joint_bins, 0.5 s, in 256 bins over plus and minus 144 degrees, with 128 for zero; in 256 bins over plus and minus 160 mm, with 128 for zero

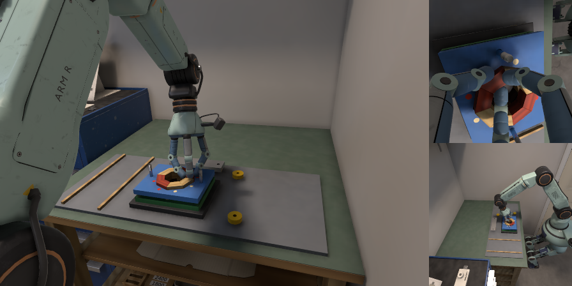R joints -1 23 96 -8 71 -136, 407 -21 78, -34 -13 -93, -75 63 19, 15, tips 0 -18 146, 9 6 144, -16 10 147. Torso joints 190. Base. Camera -138 -256 417, 87 27 -41, 28 -96 -4

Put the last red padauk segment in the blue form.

128 128 128 128 128 128 33 128 123 129 130 129 128 123 134 130 128 128 128 128
